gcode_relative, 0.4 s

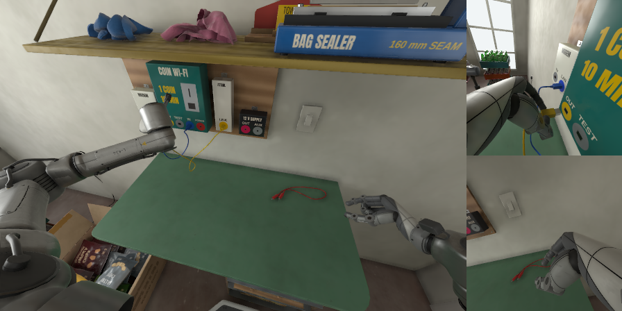R 473 -270 212, 25 70 -67, 94 -34 0, 15, tips 15 29 134, 16 73 135, 7 47 80, -11 43 71. L 658 449 277, 65 -1 -76, 1 -100 3, 3, tips 17 -36 122, 19 -63 124, 7 -48 68, -11 -47 60. Base. Head 13 42. Camera 135 19 671, 72 17 -67, 23 -97 0

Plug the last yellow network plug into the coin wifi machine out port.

T1 G91 G1 X0.3 Y-0.2 Z-0.2 A0.0 B0.0 C0.0 S14.3
T2 G91 G1 X9.5 Y-1.3 Z-0.7 A-0.2 B3.0 C1.6 S0.0
